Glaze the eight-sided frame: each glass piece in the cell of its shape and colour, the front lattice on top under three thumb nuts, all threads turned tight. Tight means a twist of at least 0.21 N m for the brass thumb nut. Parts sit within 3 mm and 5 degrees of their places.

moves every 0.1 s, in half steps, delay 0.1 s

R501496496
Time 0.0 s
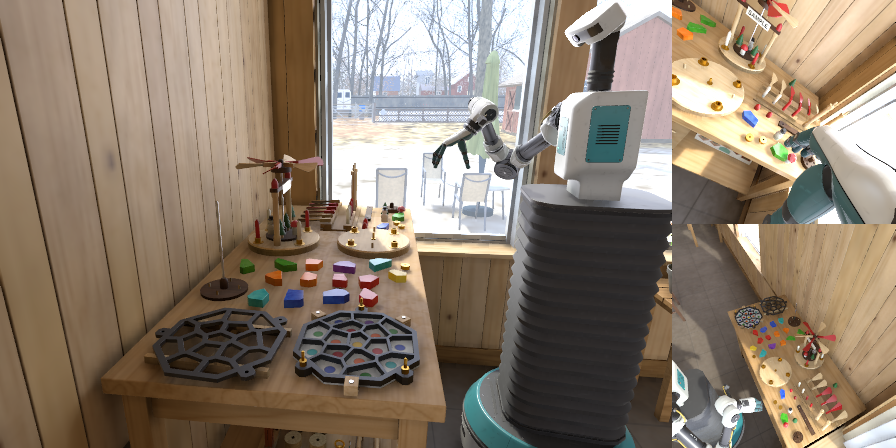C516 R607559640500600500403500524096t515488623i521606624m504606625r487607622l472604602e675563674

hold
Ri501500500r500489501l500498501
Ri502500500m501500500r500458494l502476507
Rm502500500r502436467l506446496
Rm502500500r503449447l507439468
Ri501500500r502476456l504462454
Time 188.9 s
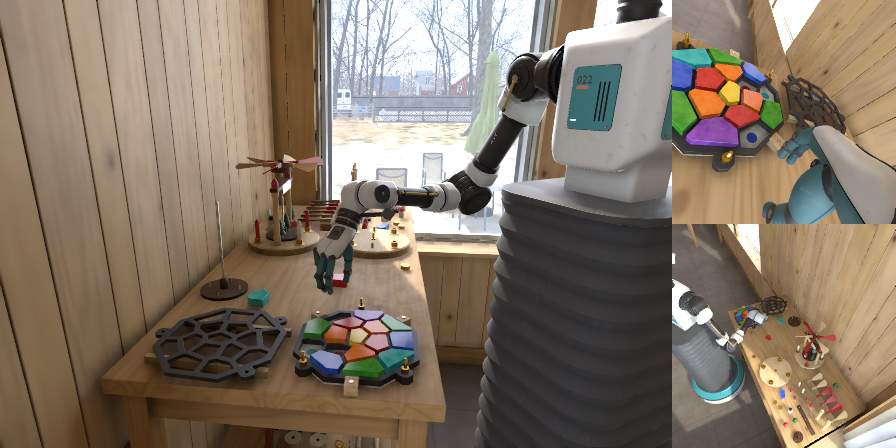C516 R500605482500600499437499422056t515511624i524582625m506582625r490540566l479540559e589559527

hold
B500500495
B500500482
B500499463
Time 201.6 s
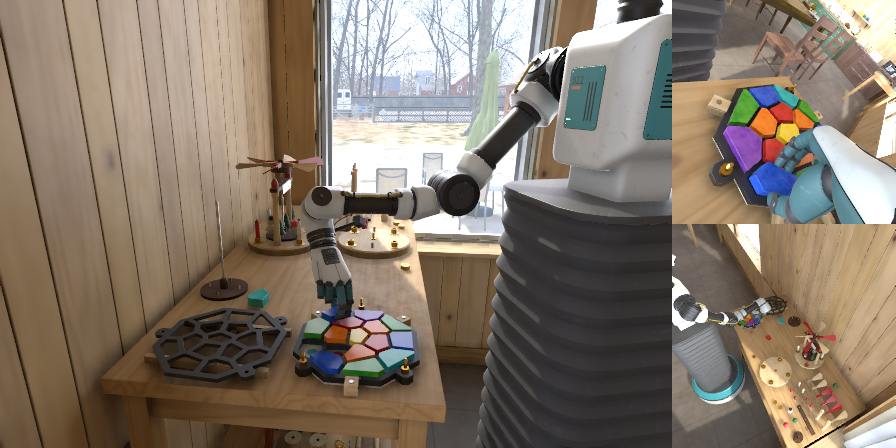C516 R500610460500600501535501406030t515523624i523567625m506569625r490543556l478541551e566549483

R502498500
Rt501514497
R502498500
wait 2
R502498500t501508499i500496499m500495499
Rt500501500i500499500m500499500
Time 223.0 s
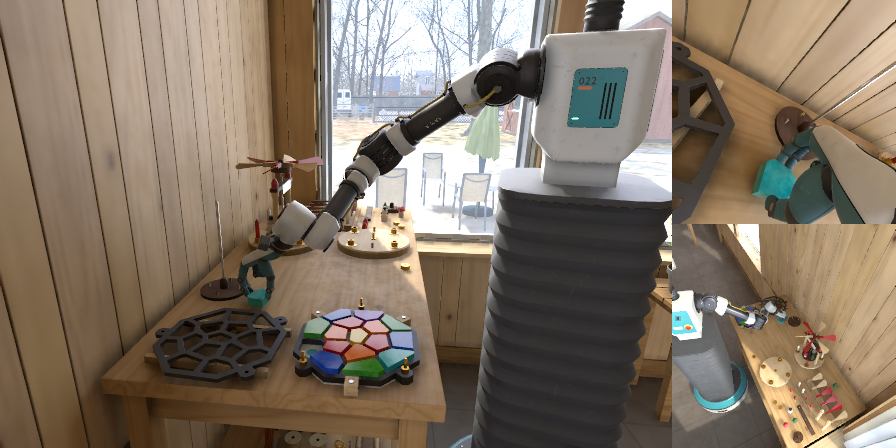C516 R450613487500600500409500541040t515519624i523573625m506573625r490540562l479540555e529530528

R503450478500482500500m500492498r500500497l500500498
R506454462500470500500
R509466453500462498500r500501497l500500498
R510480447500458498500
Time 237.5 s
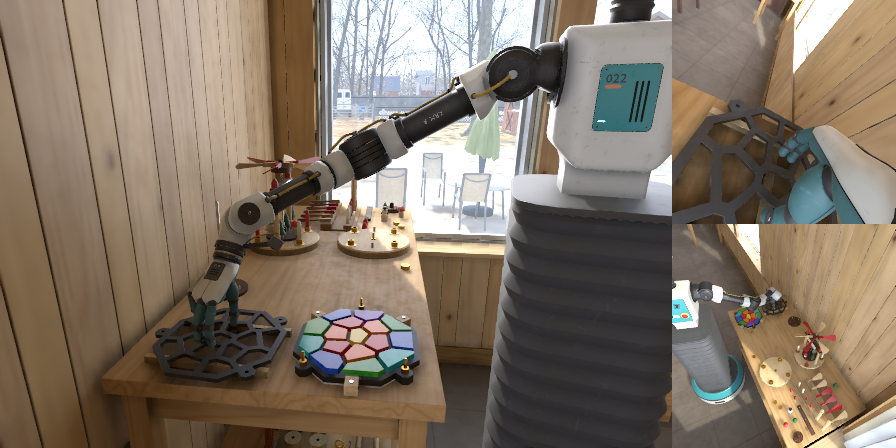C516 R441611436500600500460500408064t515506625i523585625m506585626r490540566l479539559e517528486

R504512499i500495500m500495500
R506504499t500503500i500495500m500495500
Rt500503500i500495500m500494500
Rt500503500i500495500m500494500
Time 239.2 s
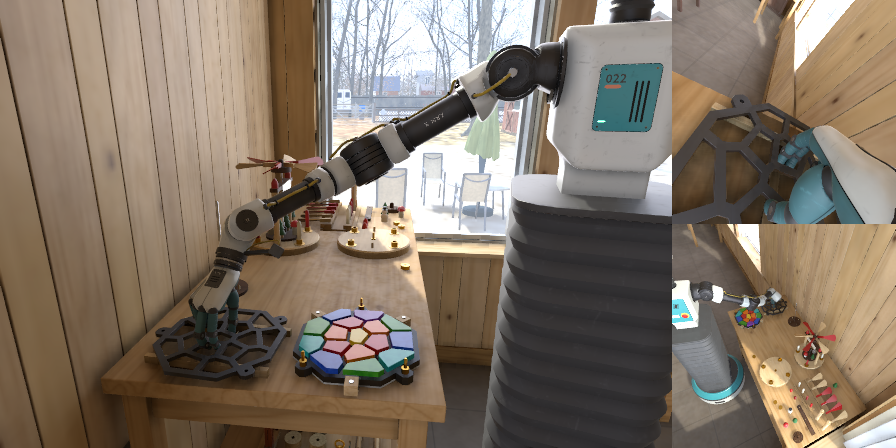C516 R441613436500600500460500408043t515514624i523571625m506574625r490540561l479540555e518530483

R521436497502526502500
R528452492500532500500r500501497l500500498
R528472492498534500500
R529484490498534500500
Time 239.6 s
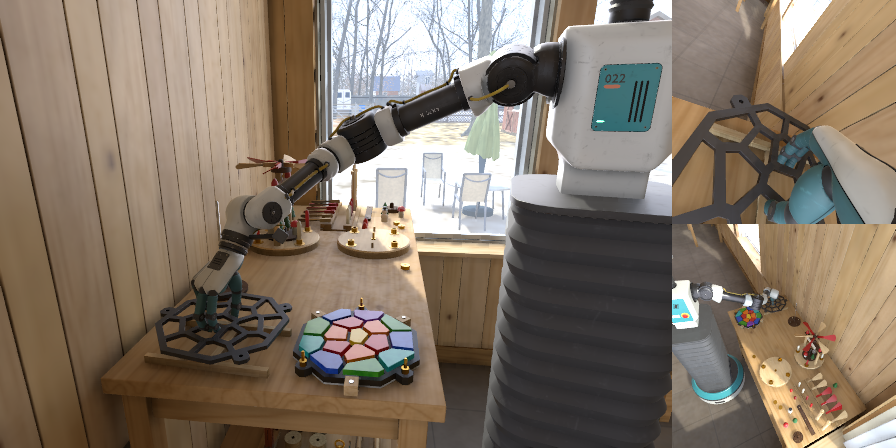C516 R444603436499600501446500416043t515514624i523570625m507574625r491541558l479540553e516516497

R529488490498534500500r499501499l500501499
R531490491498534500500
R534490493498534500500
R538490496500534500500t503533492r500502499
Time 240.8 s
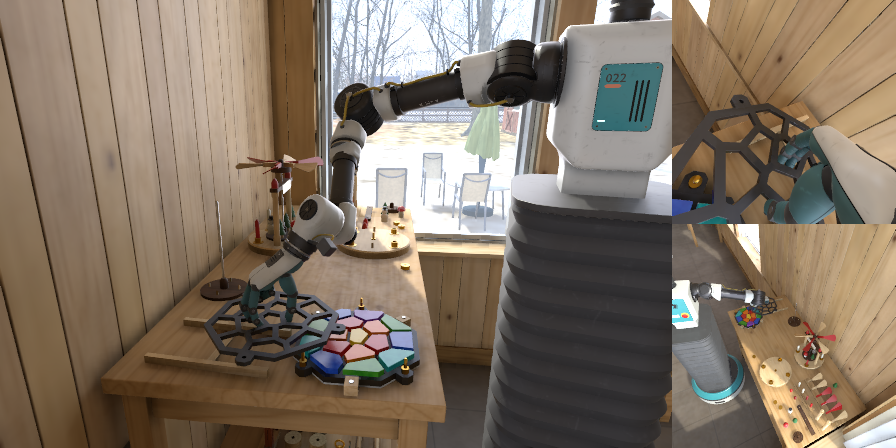C516 R471602434499600500404499474043t515514624i523570625m507574625r490543556l478542551e519511507

R595496507500542500500e583622533
R595496505500542500500e596628520
R595496505500542498500e605630505
R595498505502542498500e616628487
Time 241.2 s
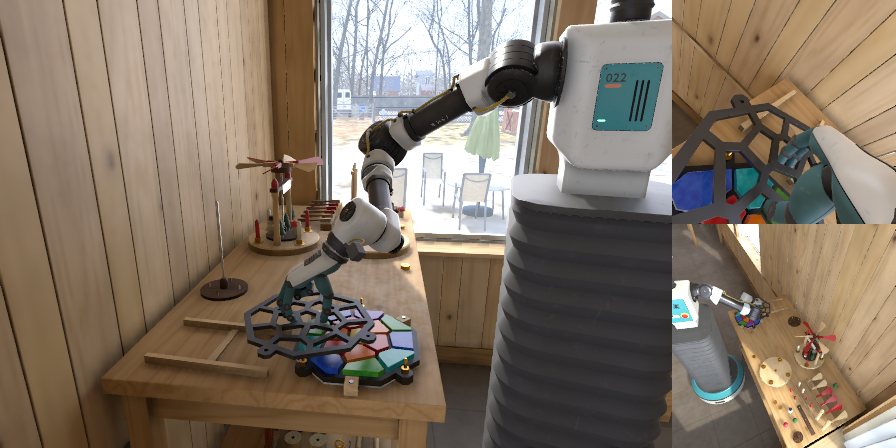C516 R487602436498600499400498498043t515514624i523570625m507574625r490543556l478542551e532529511

R589498504502540498500
R584500503500536500500
R565502502500528500500
R545506502500520500500
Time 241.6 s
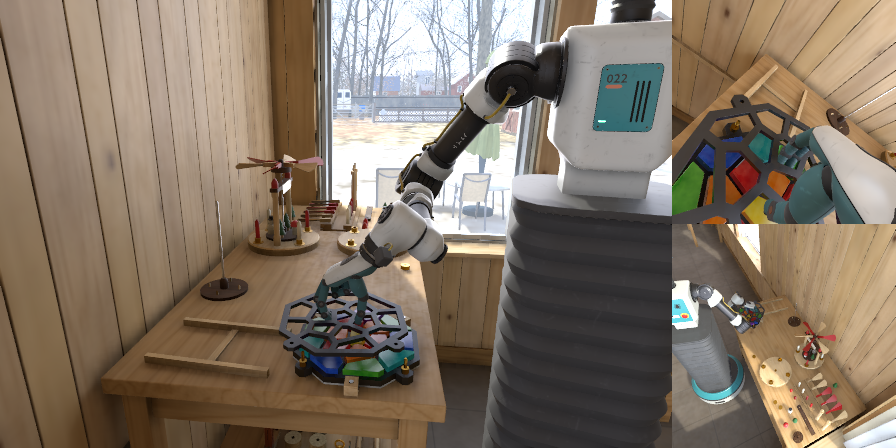C516 R505603437499600500403499526043t515514624i523570625m507574625r490543556l478542551e560554506

R522506501
R510504500500504500500
hold
hold
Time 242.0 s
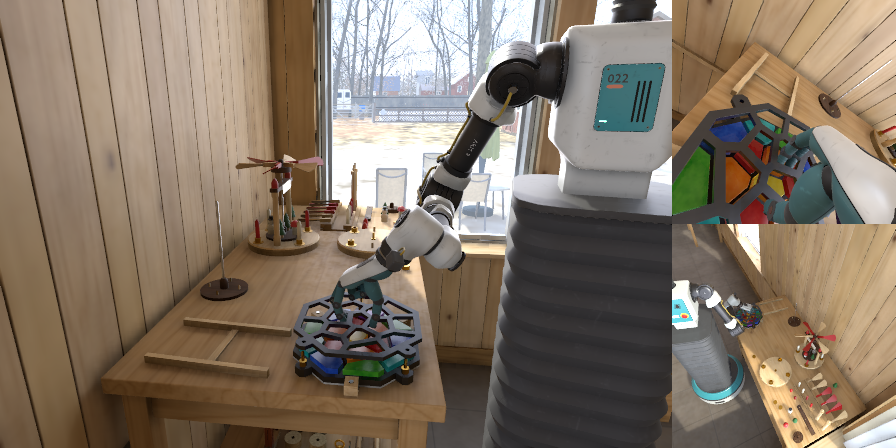C516 R510605438499600500405499532043t515514624i523570625m507574625r490543556l478542551e564557504

hold
hold
hold
R501496496
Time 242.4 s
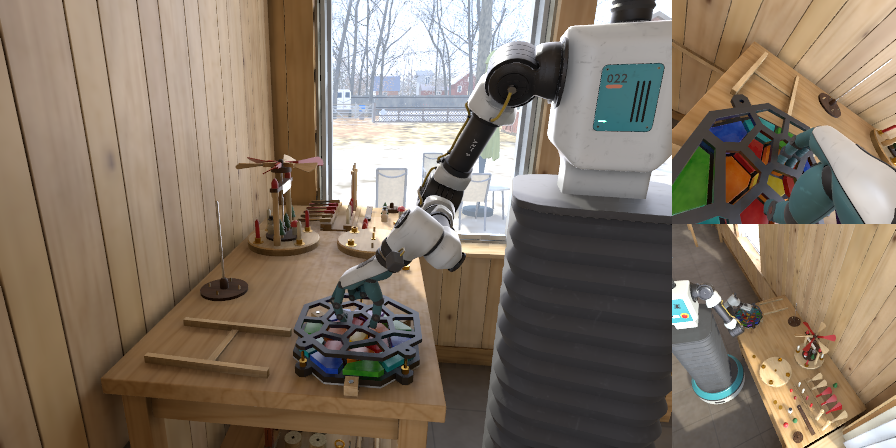C516 R510605438499600500405499533043t515514624i523570625m507574625r490543556l478542551e565557504

R499496496
hold
hold
hold
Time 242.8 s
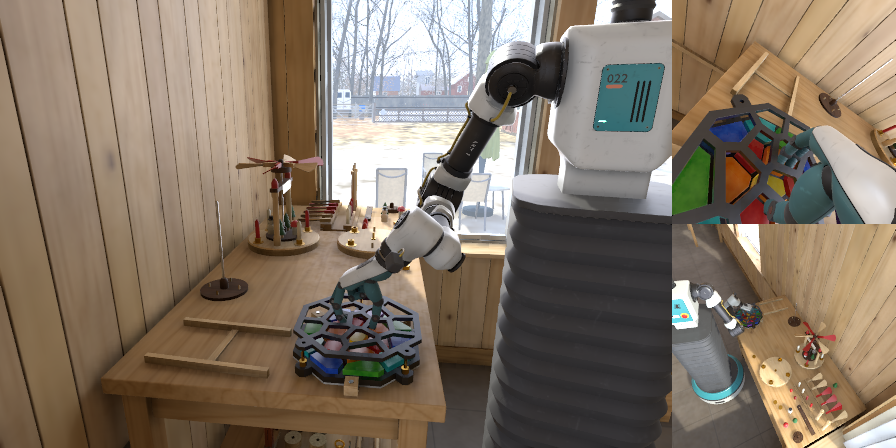C516 R509605437499600500405499533043t515514624i523570625m507574625r490543556l478542551e565557504

R501498494502500498500
R499502494503500497500
R499506494
R499508496
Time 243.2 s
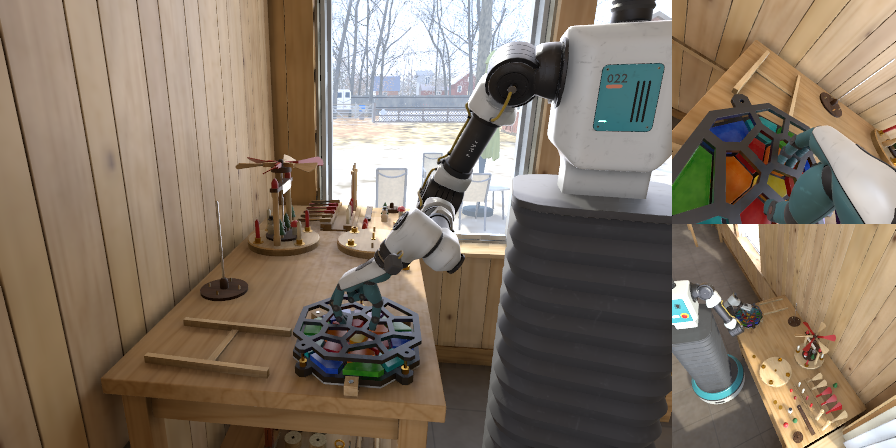C516 R509606437500600501405500533043t515514624i523570625m507574625r490543556l478542551e565558503

R500508498
R502506498
R502502498
hold
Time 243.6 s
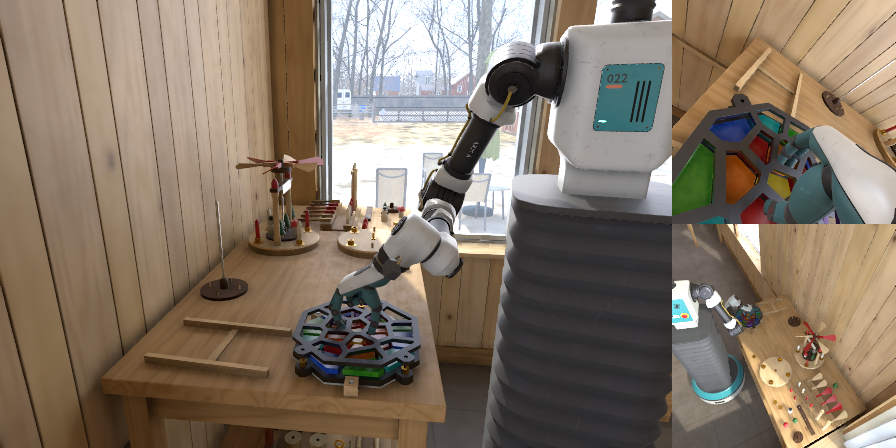C516 R509608437501600501405500533043t515514624i523570625m507574625r490543556l478542551e565558502

hold
hold
R500500498
R500506498
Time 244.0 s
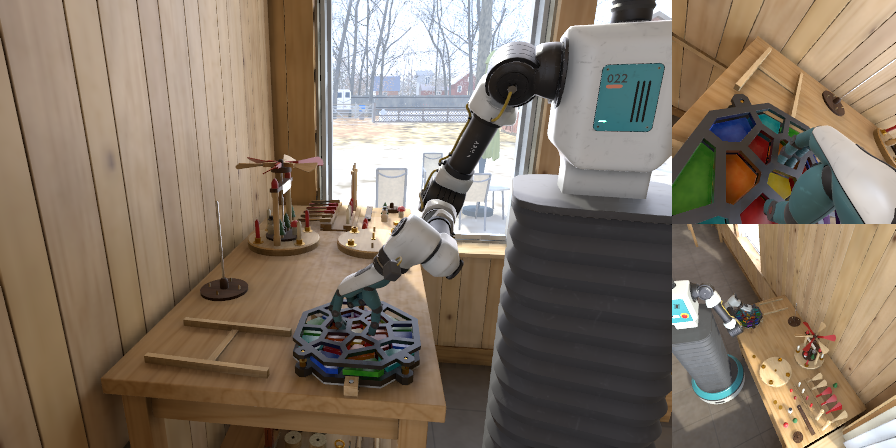C516 R509609437500600501405500533043t515514624i523570625m507574625r490543556l478542551e566558502

R498506500500502500500
R498500500
R503496497500500500500
R510496494500496500500t502533492i499486497m499484495
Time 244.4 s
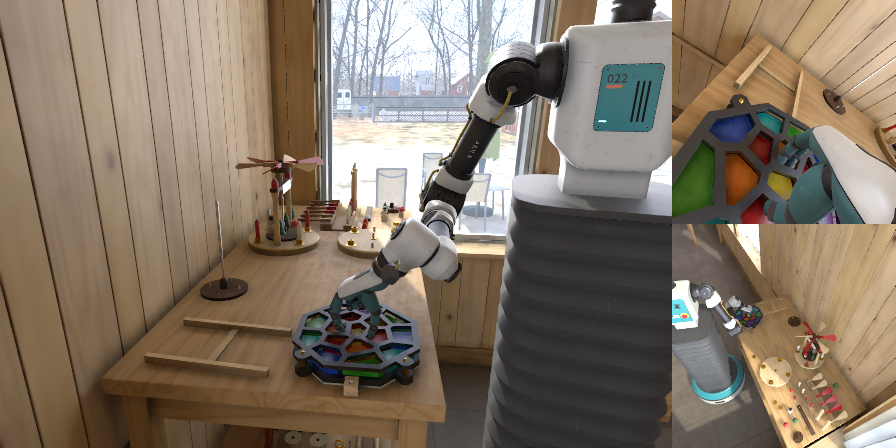C516 R509610437501600501406500533043t515514624i523570625m507574625r490543556l478542551e566559502

R506496491
R500496492
R500496498500502500500i499484496
R503496505500504500500
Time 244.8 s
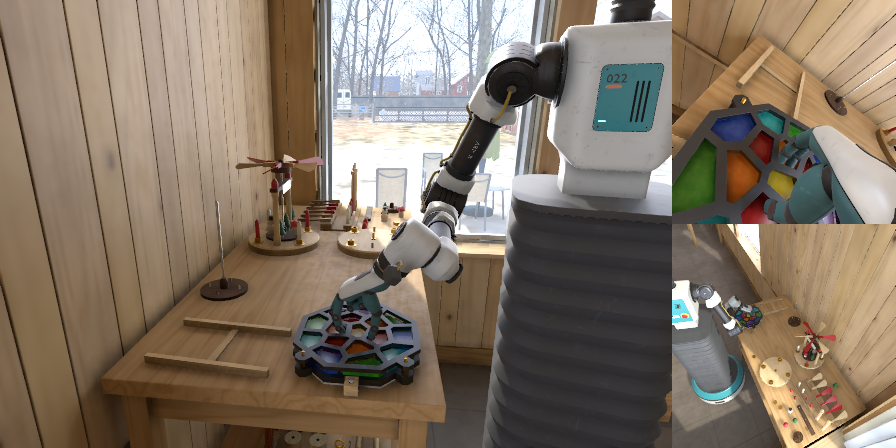C516 R509611437501600501405500532043t515515624i523571626m506574625r490543556l478542551e567559501

R503496503
R500498498500500500500
hold
R501498496
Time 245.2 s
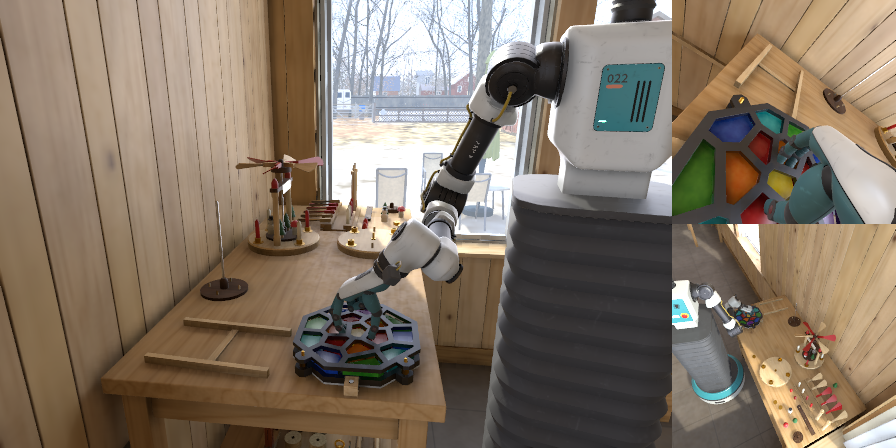C516 R509611437500600501406500533043t515515624i524571626m506575625r490543556l478542551e567559502

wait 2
R501500496t501517497i499492498m499491497
Rt500501500i500500501m500499500
Rt500498500i500502500m500502500
R500498498t500497500i500505500m500505500
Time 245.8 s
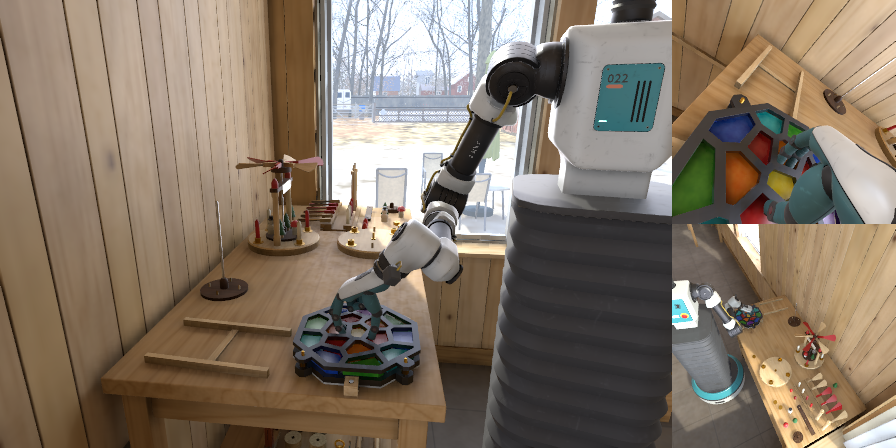C516 R509611437500600501406500533045t515513624i524571626m506575625r490543556l478542551e567559502

R500490500t500496500i500510500m500507500r500499502l500499502
R496478501500502500500t500498500i500511500m500505500r500496503l500499504
R482464508500512500500t500502500i500506500m500501500r500499505l500499503
R465454517500522500500i500501500r500499503l501499505
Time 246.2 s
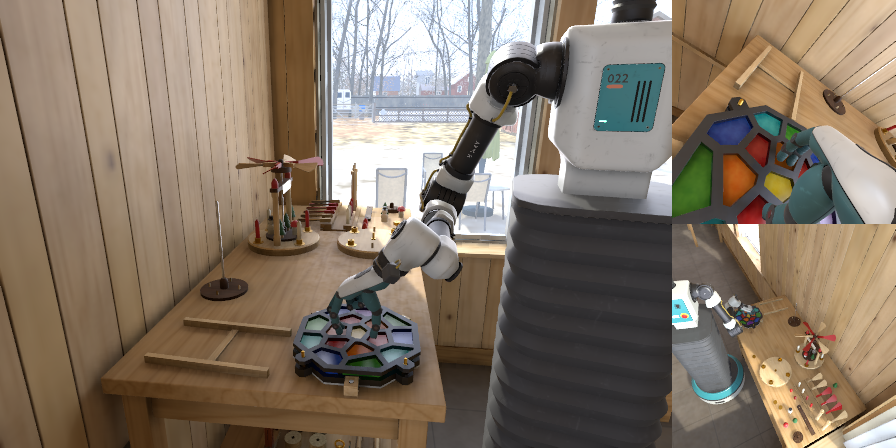C516 R509609437500600501406500533056t515509624i524580626m506581626r490542558l478541553e565558502

R452448524500528500500t500503500i500498500r500501505
R447444527500530500500t500502500l501499504
R453450524500528500500r500501503l500500502
R467462517502522500500t500501500r500500502
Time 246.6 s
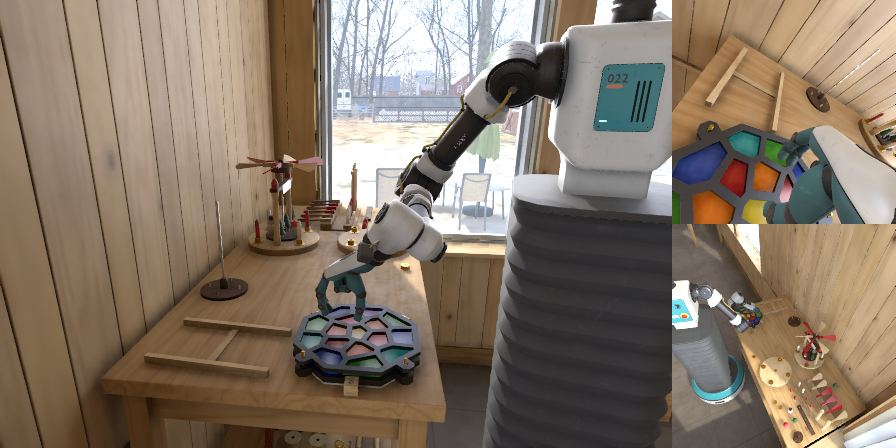C516 R501601442500600500412500548053t515513624i524580626m506580626r490541563l479539558e548548506

R484478509502512500500l500500501
hold
R500494498500502500500r500499501
hold
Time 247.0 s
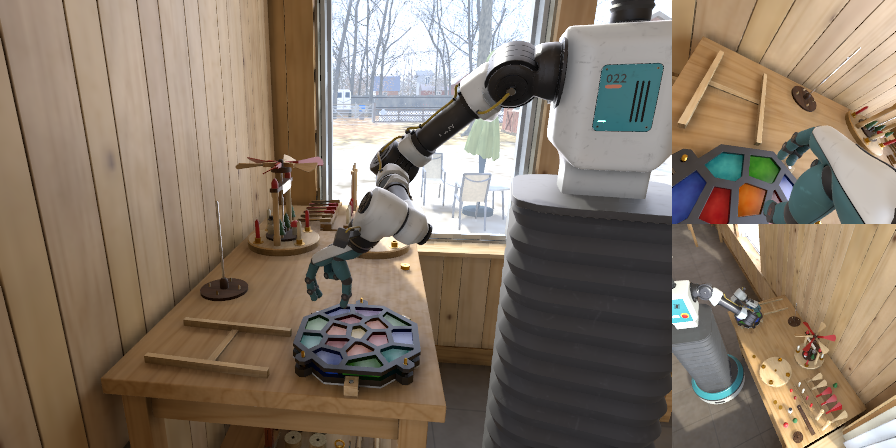C516 R496596444500600501417500556052t515513624i524580626m506580626r490541565l479539560e536538508

hold
hold
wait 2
R499498496
hold
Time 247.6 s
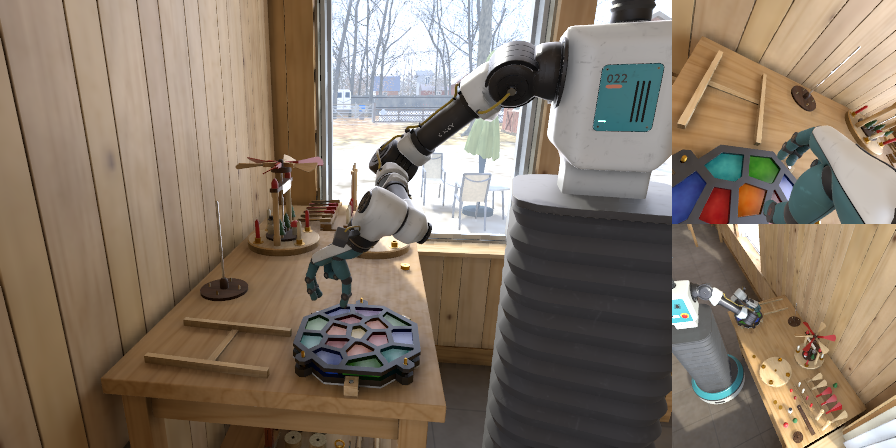C516 R496596444500600500418500557052t515513624i524580626m506580626r490540566l479539560e536537508

hold
hold
hold
B494500494
B483501483
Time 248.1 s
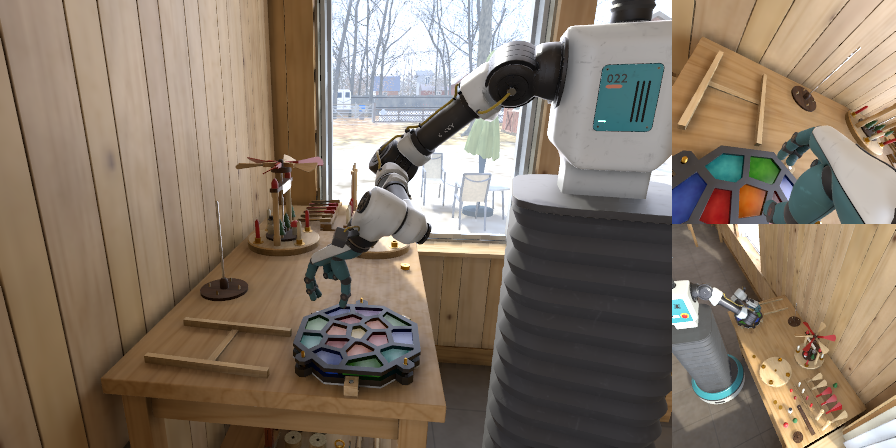C516 R496596444500600500418500557052t515513624i524580626m506580626r490540566l479539560e536537508

B470502469
R508496510 B458502457
B448503447
B440504440
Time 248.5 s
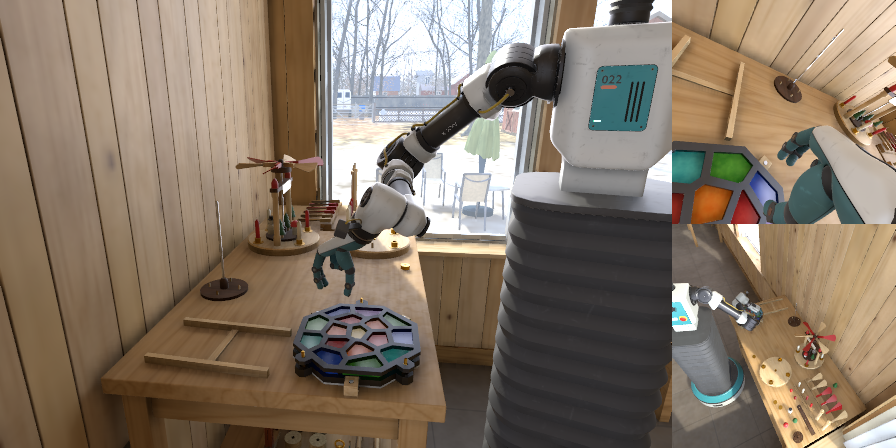C516 R501596469500600501424500565052t515513624i524580626m506580626r490540566l479539560e550536534

B435505435
B433506432
B433506431
B434506432
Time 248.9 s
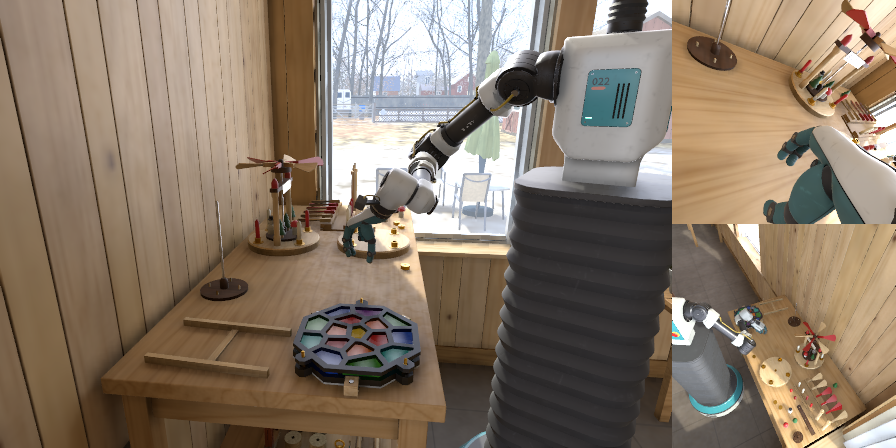C516 R518596511500600500435500576052t515513624i524580626m506580626r490540566l479539560e573537561

B440505438
B447505445
B455503453
B465502464
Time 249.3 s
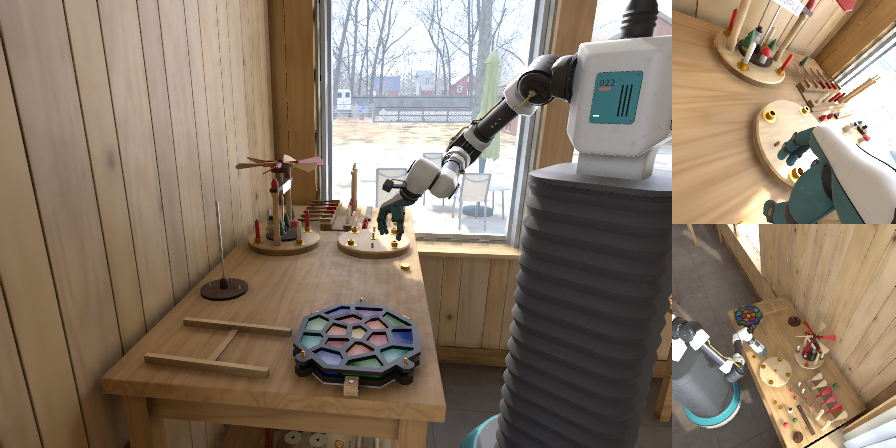C516 R546596557500600500452500588052t515513624i524580626m506580626r490540566l479539560e613538597

B477501476
B490501489
hold
hold
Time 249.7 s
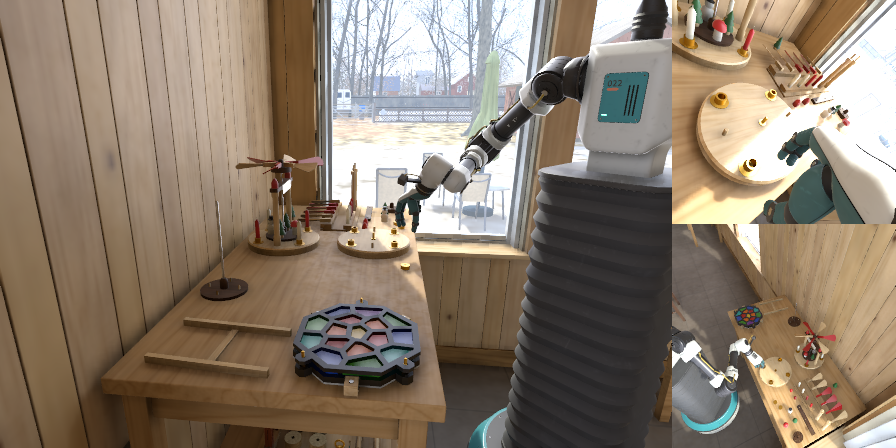C516 R556596569500600500457500590052t515513624i524580626m506580626r490540566l479539560e622538602

hold
hold
hold
hold
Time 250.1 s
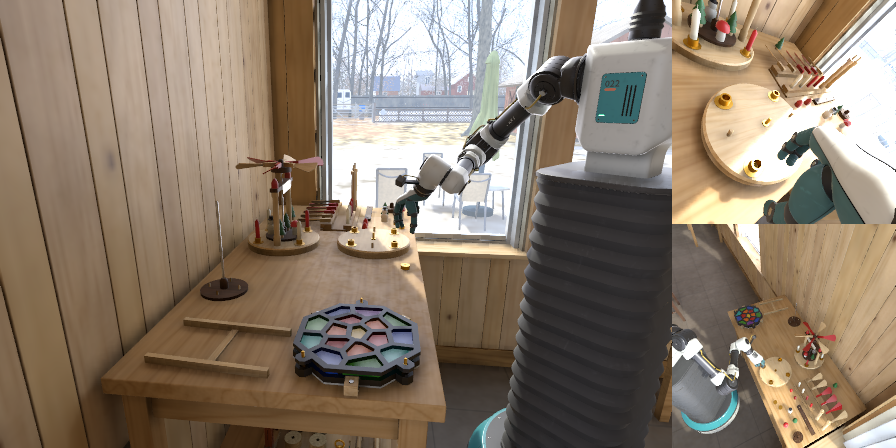C516 R555596568501600500457500590052t515513624i524580626m506580626r490540566l479539560e622537603

hold
hold
R497498495
hold
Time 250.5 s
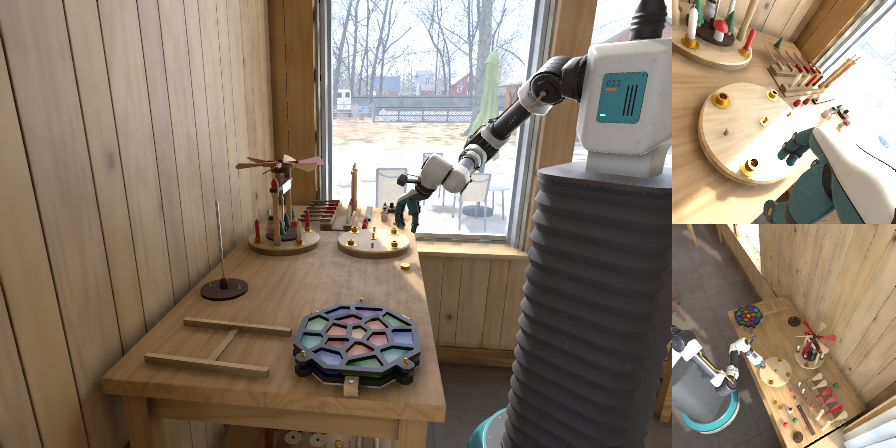C516 R556596568500600500457500590052t515513624i524580626m506580626r490540566l479539560e622537603

hold
R493500515500508500500t500503500i500498500m500498500
R482500535500516500500t501513499i499493499m500493499r500500498l500500498
R468504560500528500500t500505499i500497499m500497499r499500500l500500499
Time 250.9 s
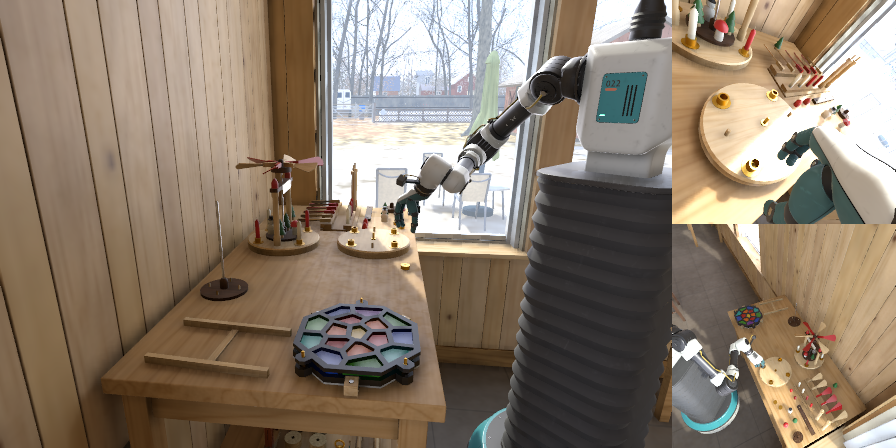C516 R555596570500600500460500592050t515515624i524579626m506579626r490540566l479539560e618532606

R458506577500534500500t501515498i499491499m500492498r500500498l500500498
R454506584500538500500t499496500i500501500m500501500r500500501l500500501e390342508
R457504581500538498500t499495501e419390494
R461504581500540498500e456446488
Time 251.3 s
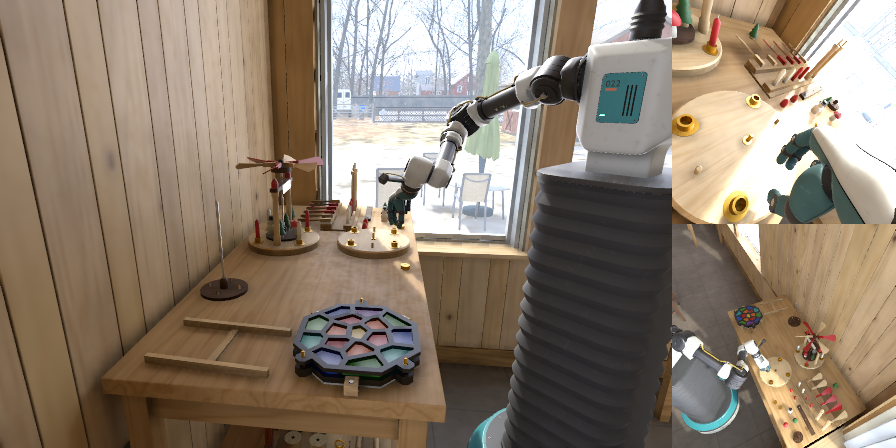C516 R547598585500600500480500598035t516523624i523573625m506574624r490540565l478539559e600506608

R467506593500542500500r500500501e474474490
R476508607502542500500e472464489
R488510614502542500500
R505514612502542500500
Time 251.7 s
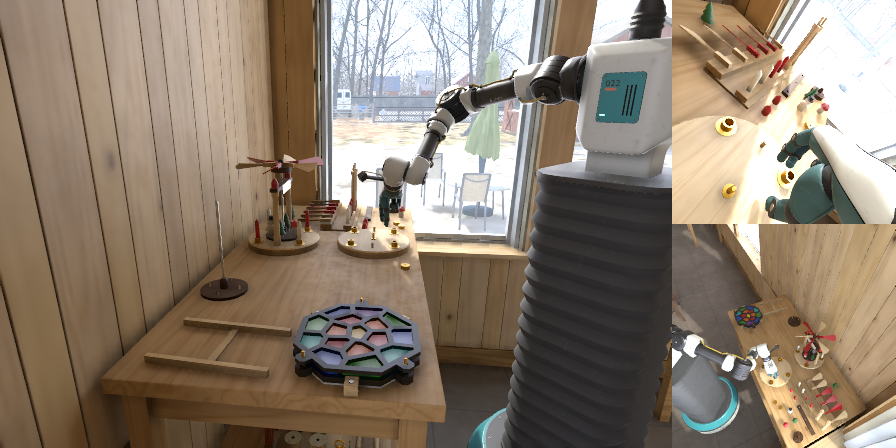C516 R541600600501600500504500600043t515518624i523576625m506576625r490540566l478539560e597502607

R520516609500542500500
R535516606500542500500
R547514607502542500500
R554514605502542500500
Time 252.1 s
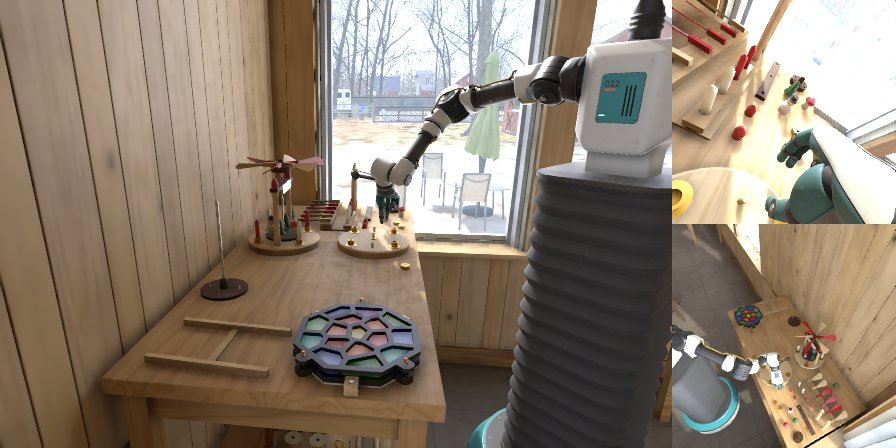C516 R543604621501600499531501595044t515518624i523576625m506576625r490540566l478539560e598503607

R555514603502542500500
R552514596500540500500
R548512585500536500500
R541510565502528500500
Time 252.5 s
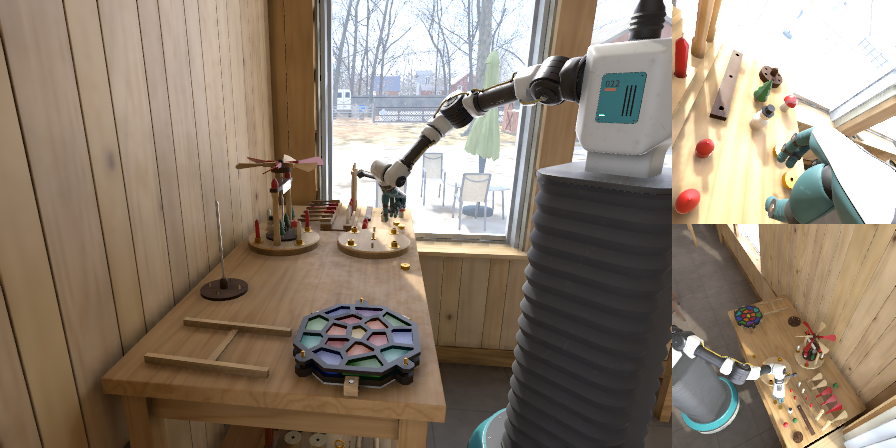C516 R553608642500600499556500583044t515518624i523576625m506576625r490540566l478539560e602508609

R531506544502522500500
R517500522502512500500
hold
hold
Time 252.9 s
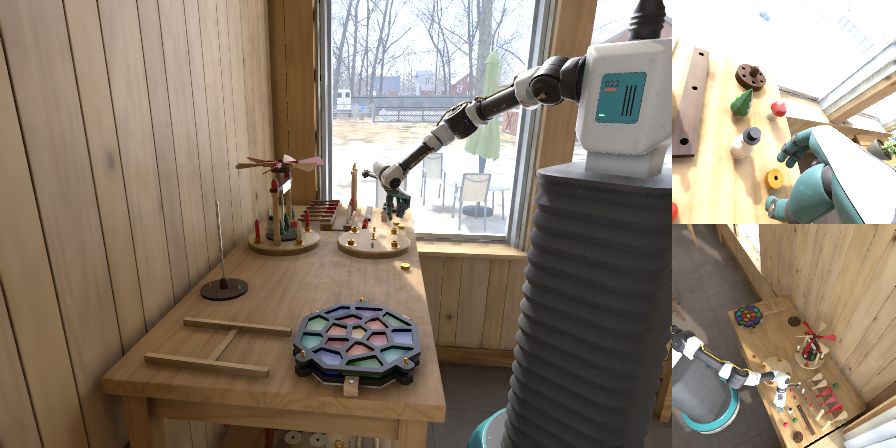C516 R558611652500600500568500573044t515518624i523576625m506576625r490540566l478539560e606516608

R503494497
hold
hold
hold
R503494497t500502500
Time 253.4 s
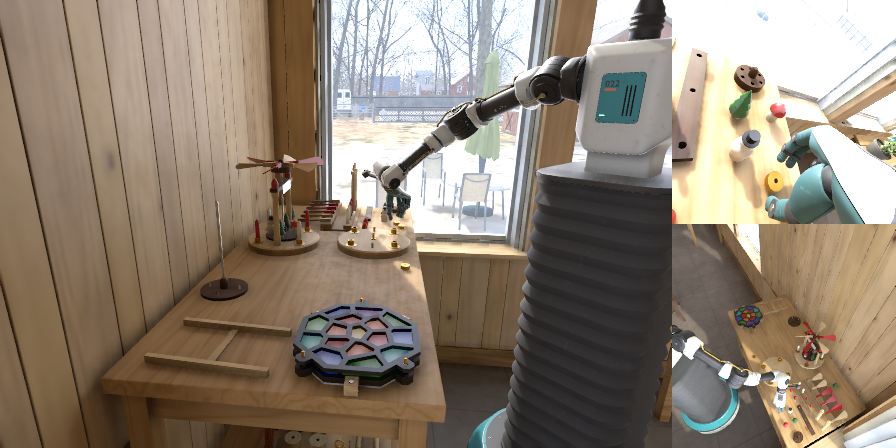C516 R558611652500600500568500573044t515518624i523576625m506576625r490540566l478539560e606517608

R507500497t500506500i500496500m500496500
R509508496
R513514497t500505500i500496500m500496500
R511514496t500505500i500496500m500496500
R509516498i500496500m500496500
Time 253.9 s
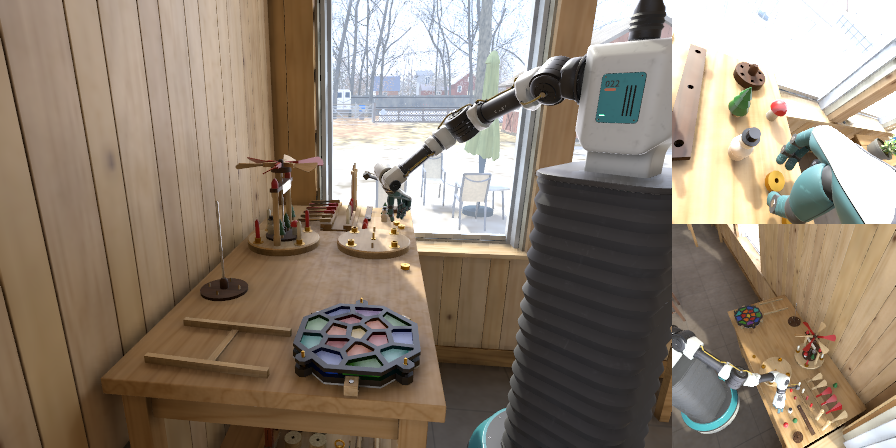C516 R559613652500600500568500573034t515523624i523572625m506573625r490540566l478539560e607519607

R503516497t500504500i500496501m500496501
R503510497t500505500i500496501m500496501
R503502495t500499500i500495500m500495500
Rt500498500i500493500m500494500
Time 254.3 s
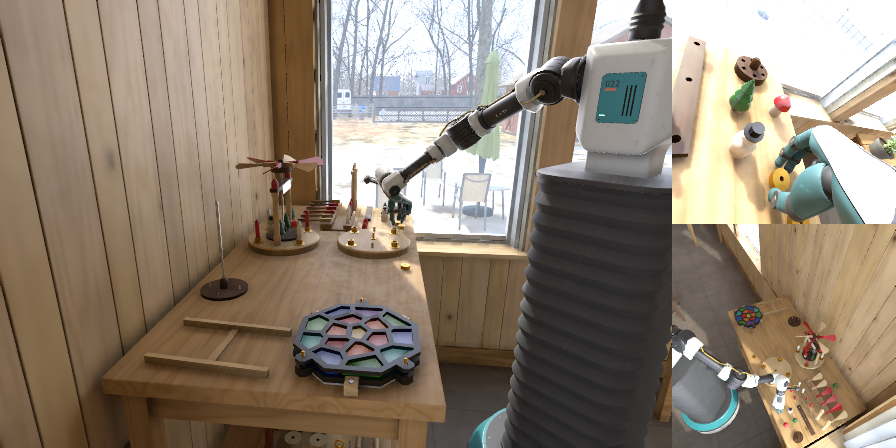C516 R560617653500600500568500573025t515528625i523568626m506568626r490540566l478539560e608525605

Ri500493499m500499499
R503494497t501507499i500498499m500499499
Rt501513498i500499499m500498499r500500498l501500498
Rt501513497m500497499r500500497
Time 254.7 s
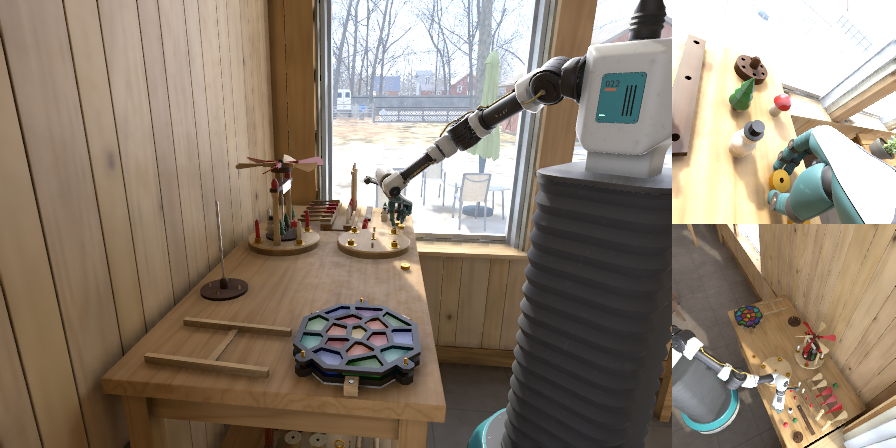C516 R560617653500600500568500573023t515525625i524562626m506565625r490540566l478539560e608526605

Rt501508498l501500497
Rt501508498i499496499r500500497
R505490497m500495498r500500497l501500498
R507490495r500500497l500500498
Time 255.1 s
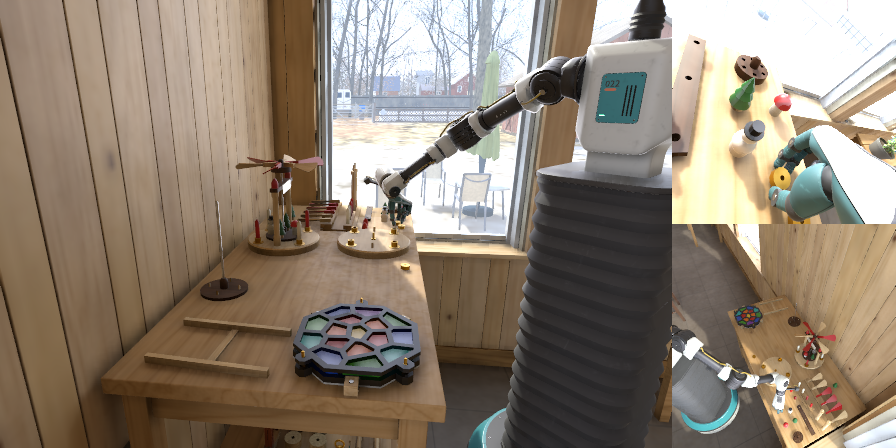C516 R560617653500600500568500573021t515529624i524565626m506566625r490540563l479539557e608526605

Rr500500497l500500498
Rt500509498l500500498
Rr500501497l500501498
Rl500501498
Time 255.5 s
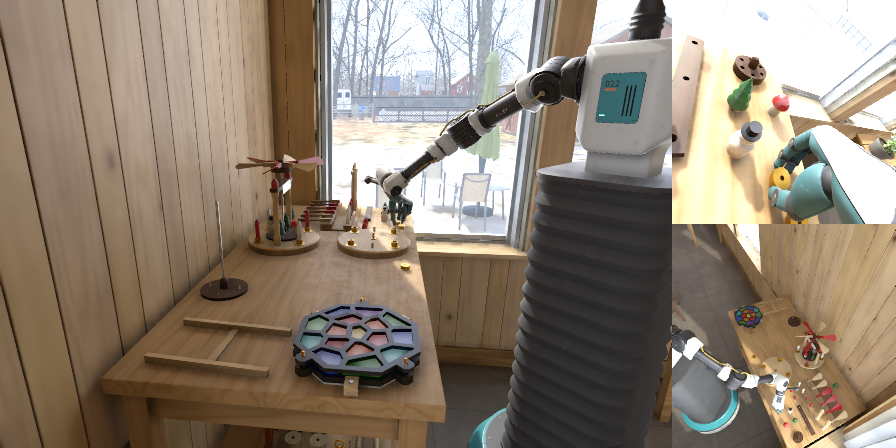C516 R561617653500600500568500573021t515529624i524564626m506565625r490540560l479539554e608524606

R503490497t500510497i499495498l500501498
R503478497r499501499
R501464496t501510497m500495498l500501499
R492450482500502500500r500501499l500501499
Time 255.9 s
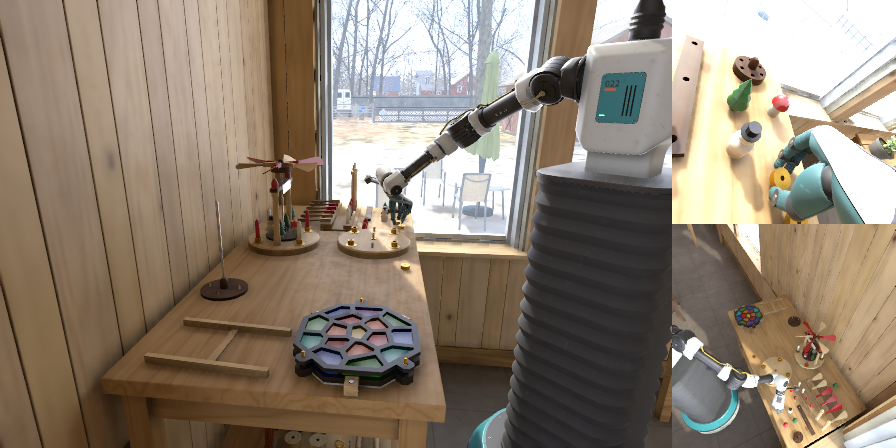C516 R561615653500600500568500573021t515529624i523564625m506565625r490541557l478541552e608520608

R482444463r500501499
R466450433t501511497
R455462408500496498500m500494498r500501499
R449472388500488500500
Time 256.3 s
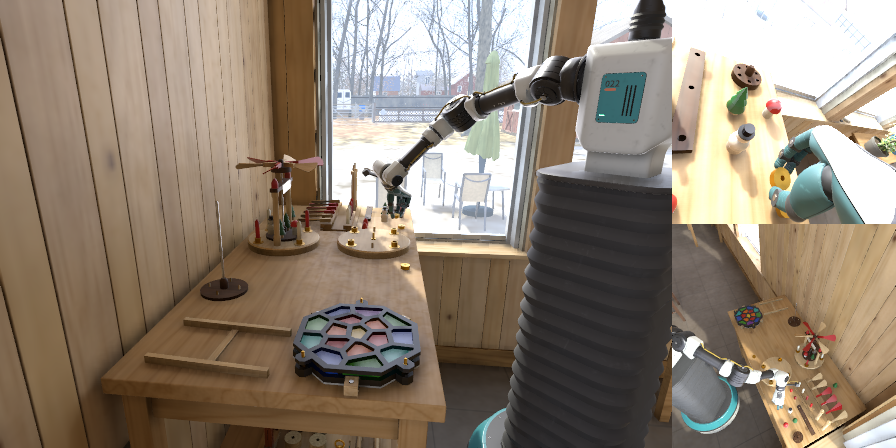C516 R557608647500600500569500573021t515529624i523564625m506565625r490542556l478542551e603509609

R450476384500476500500
R463480393500468500500
R472484406500462500500
R481488420500460500500
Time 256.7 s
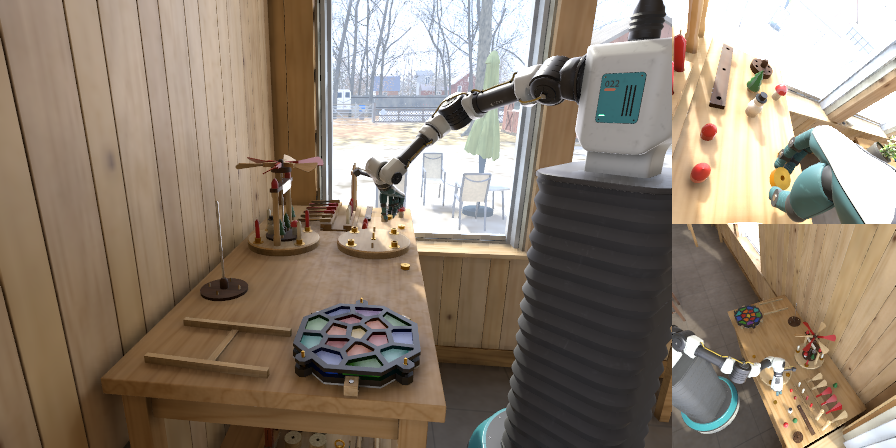C516 R547604624500600501557499582021t515529624i523564625m507565625r490543556l478542551e600509608

R487490431498458500500
R490494436498456500500
R491494439500456500500
R490494436500458500500
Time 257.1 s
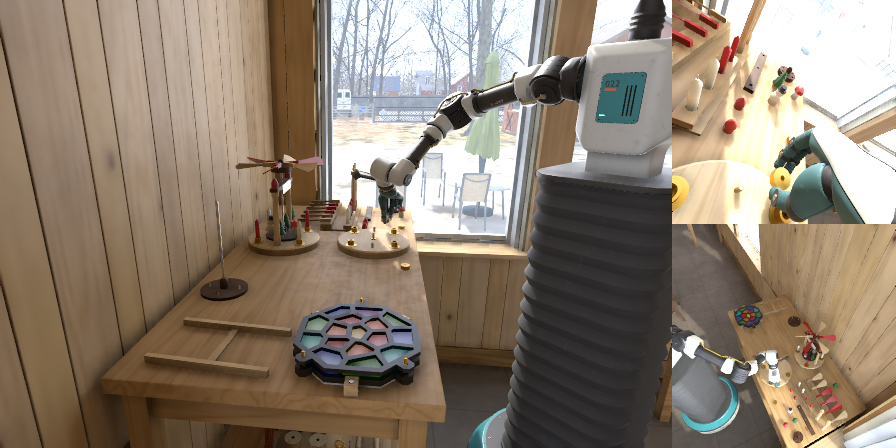C516 R544603612500600500531500595021t515529624i523564625m507565625r490543556l478542551e601509608

R490494436500458500500
R489494438500458500500
R489494438500456500500
R487494438500456502500
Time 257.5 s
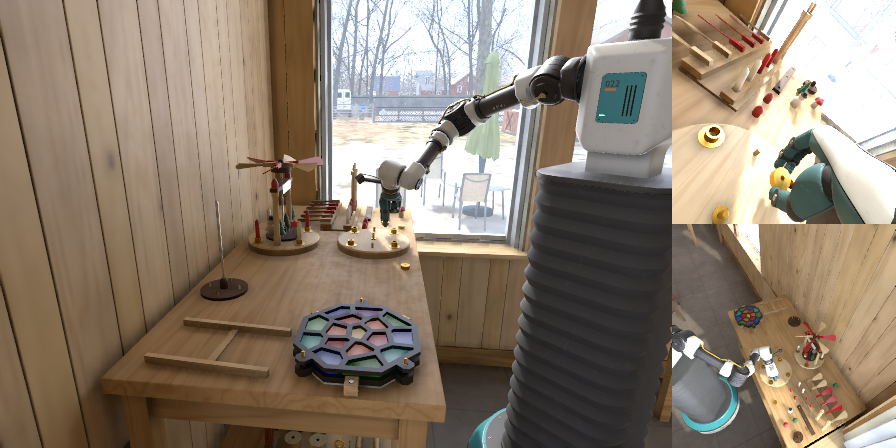C516 R542603601501600501508499600021t515529624i523564625m507565625r490543556l478542551e604515608

R488494436500456502500
R489496438500458500500
R489496438500458500500
R488496436500458500500
